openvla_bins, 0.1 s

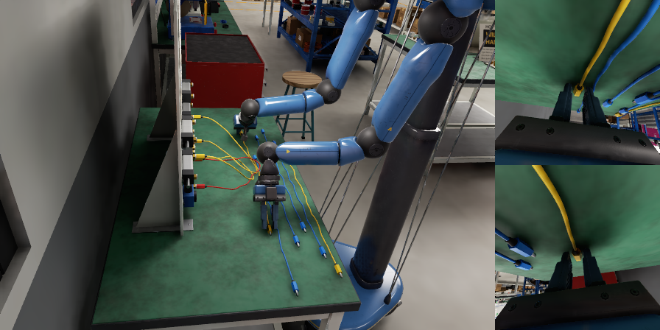R -26 -153 1660, -16 30 94, -98 3 -18, 22. L 68 185 1143, 1 99 -13, 99 1 12, 22. Base. Camera 783, 7 -84 -54

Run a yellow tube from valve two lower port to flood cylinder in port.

128 128 128 128 128 128 1 128 128 128 128 128 128 1 128 128 128
